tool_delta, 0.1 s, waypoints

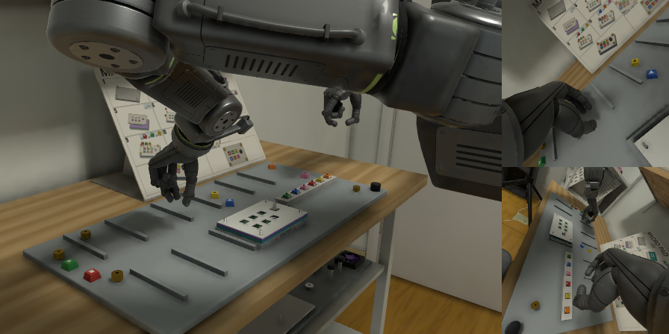R 196 207 967, 0 100 0, -92 0 -38, 11, tips 15 23 90, 14 56 91, 6 36 62, -8 34 55, -18 33 50. L -113 288 740, 2 100 3, 74 0 -67, 19, tips 13 -24 104, 19 -55 105, 5 -56 104, -9 -34 55, -18 -33 50. Base. Camera 361, 1 30 95, 100 -3 0

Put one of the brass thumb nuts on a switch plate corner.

R499500500500500500500t500500500i500501500m500500500l500500500 L439462501500499501499t499502500i501499500m500500501r501500500l500500500 B501501499
